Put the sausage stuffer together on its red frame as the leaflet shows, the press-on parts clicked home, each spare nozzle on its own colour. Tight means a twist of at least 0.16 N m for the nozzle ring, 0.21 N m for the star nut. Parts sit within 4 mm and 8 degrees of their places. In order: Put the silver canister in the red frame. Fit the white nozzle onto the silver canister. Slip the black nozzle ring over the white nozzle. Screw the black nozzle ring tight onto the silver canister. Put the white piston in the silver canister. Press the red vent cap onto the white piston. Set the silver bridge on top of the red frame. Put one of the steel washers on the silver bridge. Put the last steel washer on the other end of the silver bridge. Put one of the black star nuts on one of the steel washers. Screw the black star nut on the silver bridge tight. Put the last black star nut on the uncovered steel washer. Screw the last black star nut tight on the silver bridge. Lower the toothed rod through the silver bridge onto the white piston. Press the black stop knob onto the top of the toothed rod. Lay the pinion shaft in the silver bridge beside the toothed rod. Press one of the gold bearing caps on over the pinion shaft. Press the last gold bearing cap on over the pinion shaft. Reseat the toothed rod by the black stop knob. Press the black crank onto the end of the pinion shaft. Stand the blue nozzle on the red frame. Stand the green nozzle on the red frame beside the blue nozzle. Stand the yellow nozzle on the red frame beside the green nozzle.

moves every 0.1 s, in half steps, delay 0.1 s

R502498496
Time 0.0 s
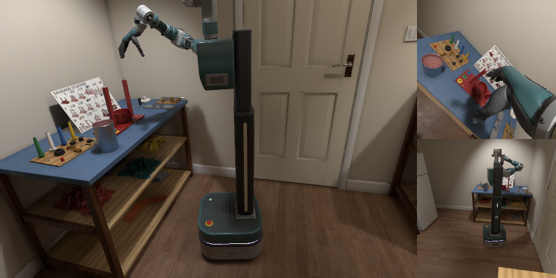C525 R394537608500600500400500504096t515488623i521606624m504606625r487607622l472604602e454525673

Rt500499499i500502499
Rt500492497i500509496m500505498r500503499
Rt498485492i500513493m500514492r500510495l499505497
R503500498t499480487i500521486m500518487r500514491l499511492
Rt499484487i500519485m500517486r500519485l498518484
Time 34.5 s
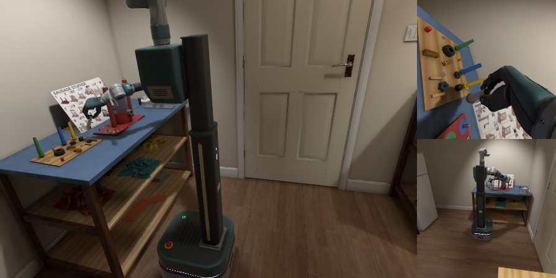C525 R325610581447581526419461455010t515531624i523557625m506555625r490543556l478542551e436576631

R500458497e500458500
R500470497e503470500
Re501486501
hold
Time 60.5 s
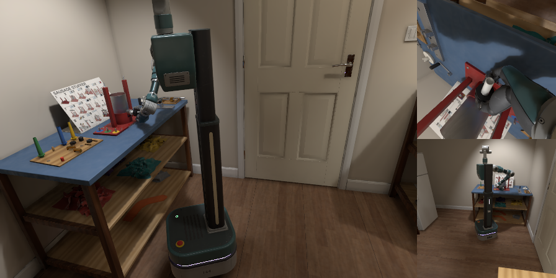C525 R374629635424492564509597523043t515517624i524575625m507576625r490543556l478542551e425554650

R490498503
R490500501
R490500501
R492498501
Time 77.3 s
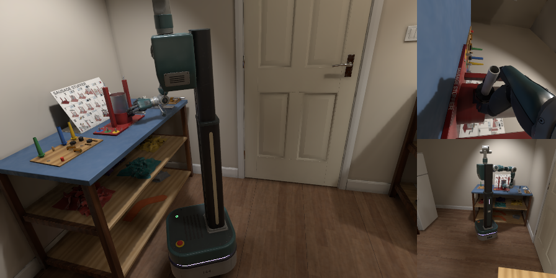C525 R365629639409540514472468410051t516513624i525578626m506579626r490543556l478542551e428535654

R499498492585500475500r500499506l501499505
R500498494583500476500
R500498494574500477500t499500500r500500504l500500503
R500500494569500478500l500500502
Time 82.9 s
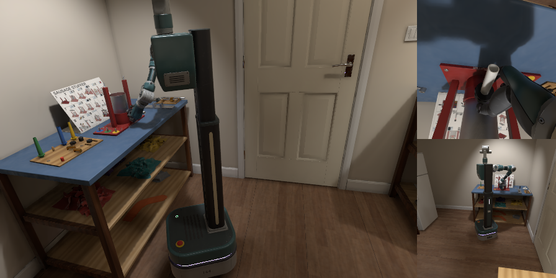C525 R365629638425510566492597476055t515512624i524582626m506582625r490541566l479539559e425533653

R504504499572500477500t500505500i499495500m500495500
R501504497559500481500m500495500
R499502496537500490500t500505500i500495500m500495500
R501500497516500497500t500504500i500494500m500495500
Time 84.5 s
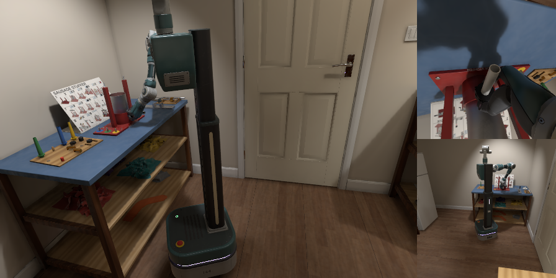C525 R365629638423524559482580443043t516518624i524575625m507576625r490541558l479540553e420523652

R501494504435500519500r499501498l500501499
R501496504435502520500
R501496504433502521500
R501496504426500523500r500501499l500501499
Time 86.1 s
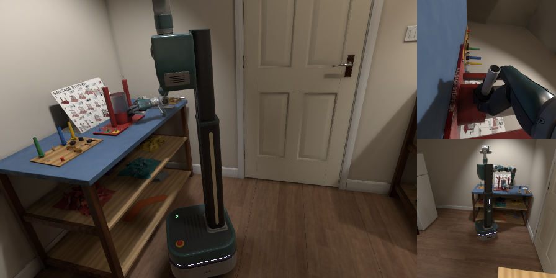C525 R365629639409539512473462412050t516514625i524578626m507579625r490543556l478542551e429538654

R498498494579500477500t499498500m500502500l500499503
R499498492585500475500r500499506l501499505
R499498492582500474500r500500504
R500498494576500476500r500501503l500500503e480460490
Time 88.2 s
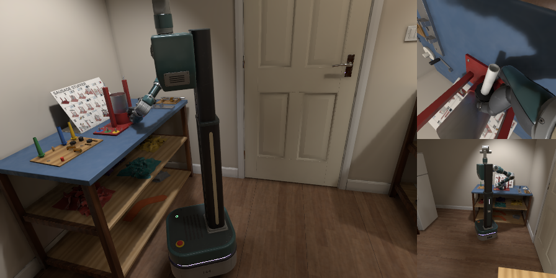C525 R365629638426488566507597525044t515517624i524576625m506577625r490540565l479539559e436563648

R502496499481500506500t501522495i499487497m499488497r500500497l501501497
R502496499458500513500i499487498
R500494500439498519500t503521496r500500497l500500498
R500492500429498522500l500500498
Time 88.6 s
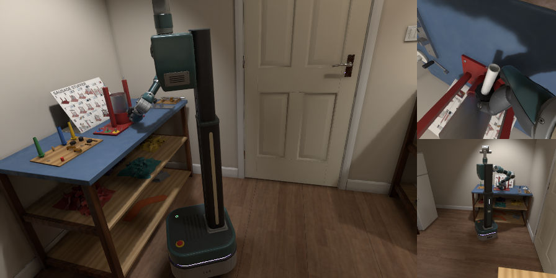C525 R365629638426494567502599511043t514518624i524575625m506576625r490540561l479540555e435556651

R499492498427500521500r500501497l500500498
R499494498429500520500
R500494500431500520500l500501498e446396483
R501494502431500520500
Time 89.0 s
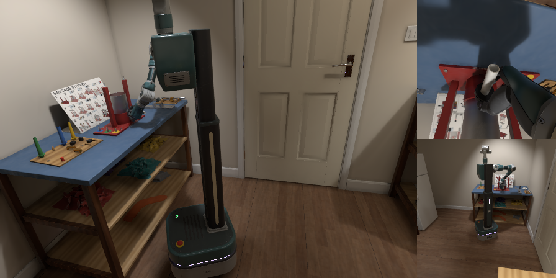C525 R365629638425516564487591461043t515517624i524575626m506575625r490540558l479540553e422528652

R501494504433500521500t502523495m500490498r499501499
R501494504435500520500
R501496504433500521500r500501499l500501499
R499496504429500522500
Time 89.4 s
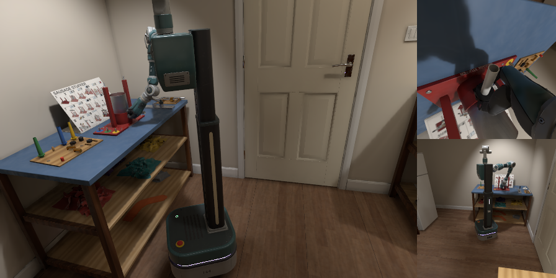C525 R365629638421534551476560423043t515517624i524575626m506575625r490541557l479541551e420517651

R499498504424500524500
R499498504418500526500m500489497r499502499
R501500504414500527500
R501502504416500526500
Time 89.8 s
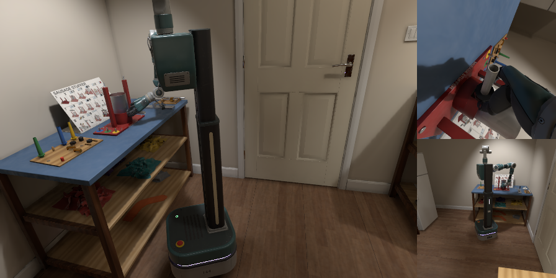C525 R365629639415542530470507405043t515517624i524575626m506576625r490542556l478542550e423523652

R501502502428500523500
R502502499445500517500t502516497i499492498m500492498
R501500497470502512500t501505500i500498500m500498500
R499500498t501500500i500501500m500501500
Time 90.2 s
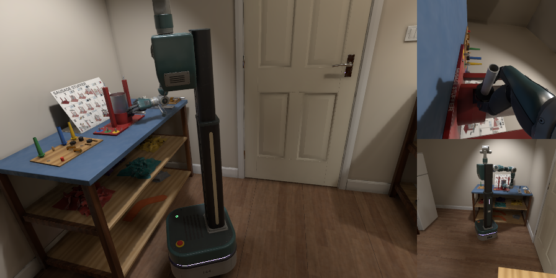C525 R365629639408538508474455415043t514517624i524575626m506576625r489543556l478542550e429539654

R499500498501502502500t501499500i500502500m500501500
R499500498508500499500t501499500i500502500m500502500
R499498496527500492500t501498500i500502500m500502500
R498498494548500485500t501495500i500505500m500506500r500499502l500499501
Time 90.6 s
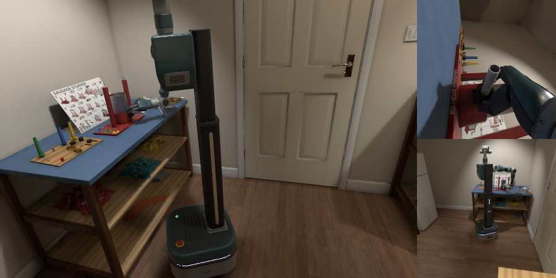C525 R364629639407537508474452416048t514515624i524577626m506577626r489543556l478542550e430541653

R499496492567500481500t500496500r500499504l501498505
R499496492579500477500t500498500m500502500r501496505l500499504
R498498494582500474500r500498506l501499506
R498500494582500474500t500501500r500500504
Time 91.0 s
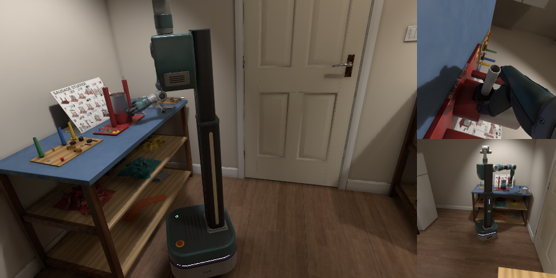C525 R364629639413542526470497405056t515511625i524582626m506583626r490541559l478540554e424526653

R500500494577500478500r500501503l501499504e476462489
R502500493571500478500r500500502l500500502
R502502493567500479500r500500502
R500500494565498480500r500500502l500500501
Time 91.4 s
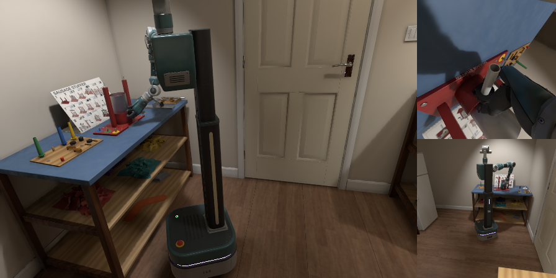C525 R364629638420535549474553419055t515512625i524582626m506582626r490541564l479539559e419517651

R503502495565500480500r500500501
R501502496567500479500
R501504497569500478500
R504504499571500480500
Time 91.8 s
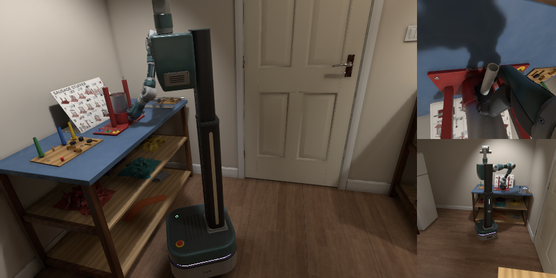C525 R364629638424520562485587453055t515512625i524582626m506582626r490541566l478539560e421524652

R506504500575500478500
R504504499572500477500t500504500i499495500m500495500
R501504497567500479500t500505500
R501502496551500484500i500495500m500495500
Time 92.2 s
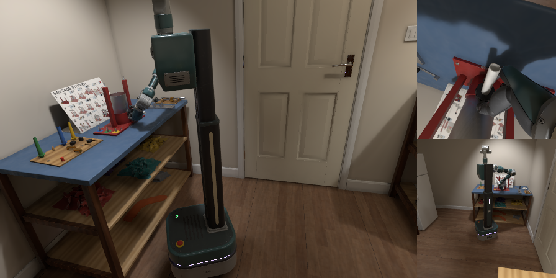C525 R365629639426498567500600502053t515512625i524581626m506581626r490541566l478539560e434552652

R501500496527500493500t500504500i500495500m500499500
Rt500504500i500499500
R500498500t500502499i500498499m500497499
R500498500500500500500t500510498i499494499m500493498r500500498l501500498
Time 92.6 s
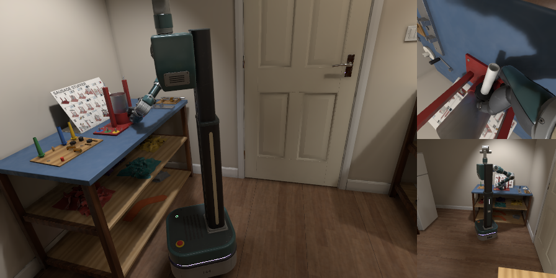C525 R365629638425488565507596525046t515517625i524577626m506578626r490541566l478539560e437563648

Rt501518496i499489498m500489497r500500497
Rt501521496i499489498m500489497l501500497
R501498497492500502500t501521496i499488498m500488497r500500497
R501496497471500509500r500500497l501500497
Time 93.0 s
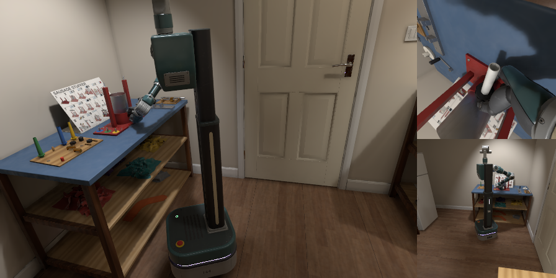C525 R364629639425488565507596525043t515518624i524576625m506577625r490541563l479539558e436563648

R501494497450500516500
R502494499437500520500r500500497l500500498
R500492500429500522500l500500498
R499494498428500523500
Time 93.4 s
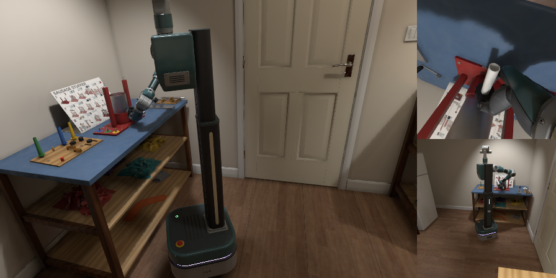C525 R364629639426502567497600494043t514518624i524576625m507577625r490540560l479539555e433548653

R499494498431500520500t503520496m499488497r500501498l500501498
R500494500433498519500
R501494502433500519500
R501494504433500519500t502522495r499501498l500501499
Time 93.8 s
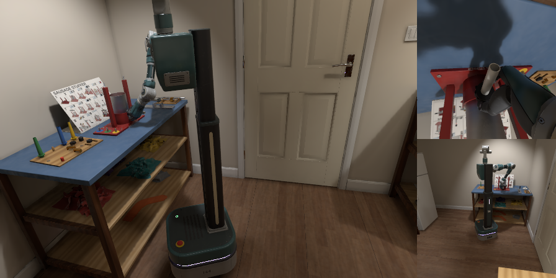C525 R364629638423523560483583447043t515518624i524575625m506576625r490541558l479540552e418521651

R501496504433500521500
R501496504433500521500
R501496504429502522500
R501498504422502525500
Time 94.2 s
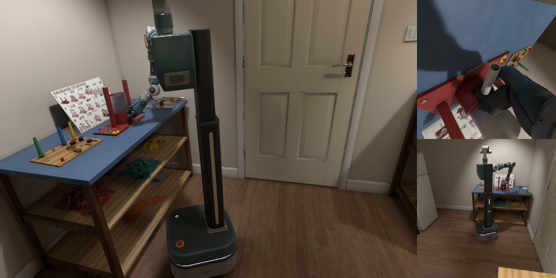C525 R364629638419537545474546415043t516518624i524575625m506576625r490542556l478541551e419517651

R501500504416500526500
R503500503414500527500
R503500503418500526500
R503502503429500522500t501521495r500501500l500501500
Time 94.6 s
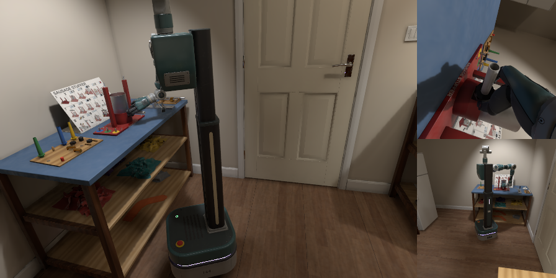C525 R364629639412542521471486405043t516518624i524575625m506576625r490542556l478541551e425528653

R503500501450502516500t500512498i499494499m500494499
R501500497478502509500t500501500i500499500m500499500r500499500l500499500
Rt501499500i500501500m500501500r500499500l500499500
Rt501499500i500502500m500501500
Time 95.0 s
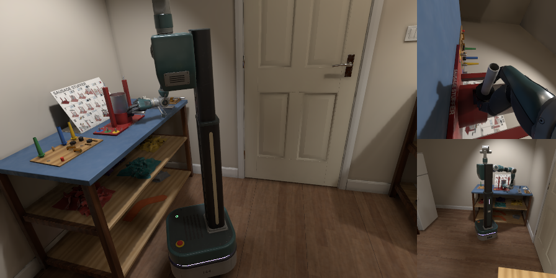C525 R364629639407537506474451417044t515517624i524576625m506576625r490542556l478542551e431541653

R501498497511502496500t501499500i500502500m500502500
R501498496532500490500t501498500i500503500m500503500
R499496496556500484500t500496500i500504500m500505500r500499502l501499502
R498496494571500480500m500503500r500499506l501499505
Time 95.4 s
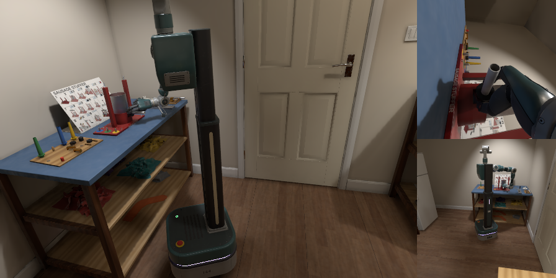C525 R364629639409539511473460412049t516515624i524578625m506579625r490541556l478541551e429537654

R498498492581500477500r500499505l501499505
R499498492584500473500
R500498494582500474500r500500502l500500502
R502498493574500477500r500500502l500500502e477468488
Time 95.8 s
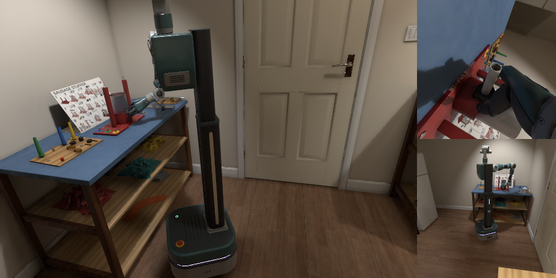C525 R364629639416541535470518406055t515512624i524581625m506582625r490540562l478540556e422521652

R500500494569500480500r500500502
R500502494567500479500r500500502l501500502
R500502494565500480500r500500502
R503502495565500480500r500500502
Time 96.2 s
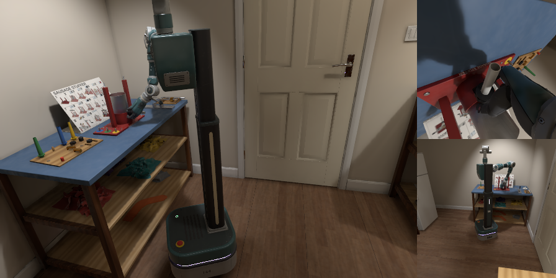C525 R364629638422531554477566428055t515511624i524581625m506582625r490540564l478539558e419517650

R503504497567500479500
R502504499569500478500
R504504499572500477500
R504504501574500477500t500501500i500499500m500499500
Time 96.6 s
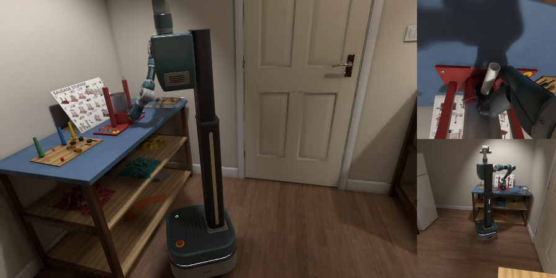C525 R364629638425514565489594467055t515511624i524581625m506582625r490540566l479539559e425531653

R504504499571500478500t500505500i500495500m500495500
R501504497564500482500
R499502496544500488500t500505500i500495500m500495500
R499500496521500493500t500504500i500495500m501500500
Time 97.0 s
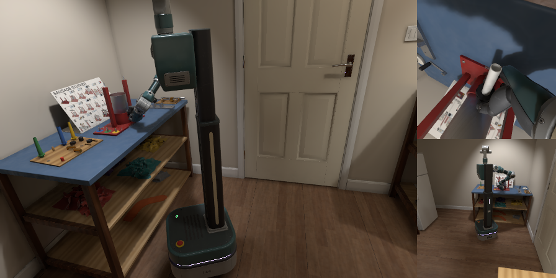C525 R365629639426492567504599516048t515515624i524578625m506578625r490540566l479539559e437560650

Rt499499500i500495500
Rt499505499i499498499m500497499
Rt500513498i499494499m499492498r500500497l500500498
R501498497487498506500t501522496i499491498m499489497
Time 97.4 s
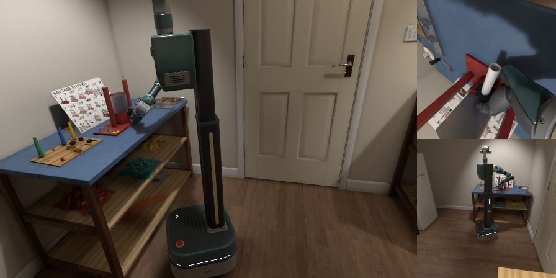C525 R364629639426489566508596525046t516516624i524576625m506577625r490540566l479539559e437564648

R501496497464498511500i499490498r500500497l501500497
R501494497445500517500t501522496i499489499m500488498r500500497
R499492498433500521500l501501498
R499492498429500522500t502521496i499489498m500488497r500500497l500500498
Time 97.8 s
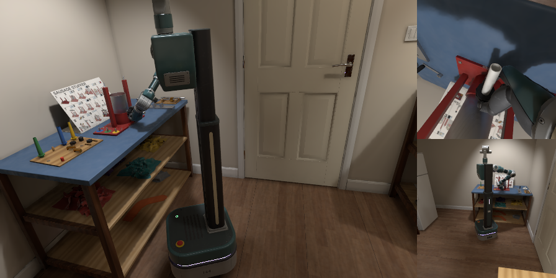C525 R364629639426500567498600497043t515518624i524575625m506576625r490540562l479540556e435553652

R499494498429500522500l500500498
R499494498431500520500t503520496r500501497l500500498e427380481
R500494500431500520500
R501494502433500521500t502522495r500501498l500501498
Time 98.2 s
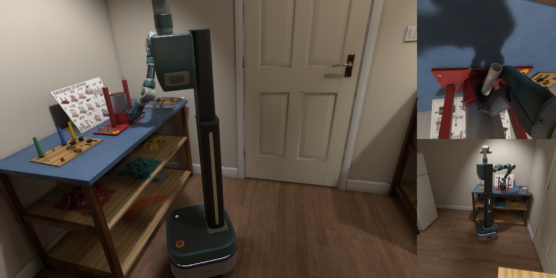C525 R364629638424522561484584449043t516517624i525575625m506576625r490540559l479540553e420524652

R501494504433500521500
R501494504433500521500
R501496504433500521500t501521496r500501499l500501499
R501496502435500520500
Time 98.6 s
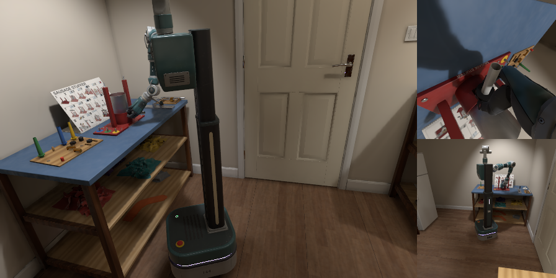C525 R364629638419537546474548416043t516518624i525575625m506576625r490541557l478541552e419517650

R503496501438500517500t501518496i498489498m500489497
R502498499458500513500t500508499i499495499m500495499
Rt499500500i500501500m500501500r500499501l500499501
R501498497t500499500
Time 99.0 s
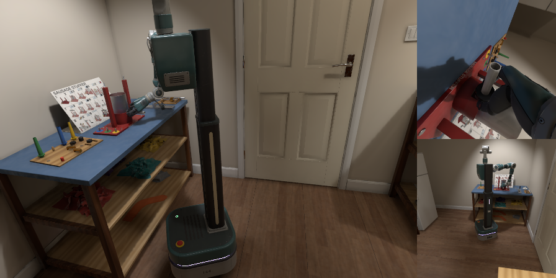C525 R364629639415542531471512405044t516517624i524575625m506576625r490542557l478542551e422521652

R501498497504500499500t500499500i500502500m500502500
R501498497517500495500t500499500i500502500m500502500
R499498496535500491500t500497500i500504500m500504500
R498500494550502486500t499496500i500504500m500504500r500500502l500500502
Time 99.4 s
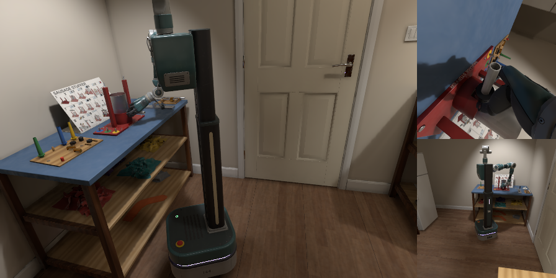C525 R364629639416541535471521407049t516515624i525578625m506579625r490541558l478541552e422521652

R500502494560502483500t499497500m500502500r500501505l500500503
R500500494565500480500i499501500l501499503e483490493
R500500494565500480500r500500503
R502502493565500480500r499500502l500500502
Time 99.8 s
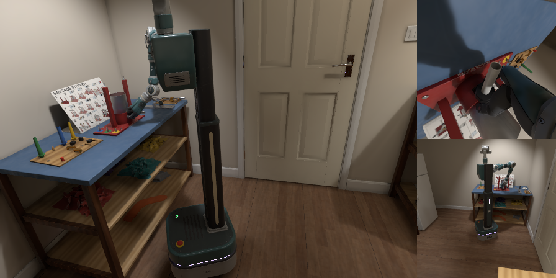C525 R364629638421533552476561425055t515512624i524582625m506582625r490541562l478540555e420517651

R503504495567500479500r499500502l500500502
R503504497565500480500t500505500i500496500m500495500r500499503l500499504
R503502497557500482500i500495500l501499503
R503502497543500484500t500505500i500495500m500495500
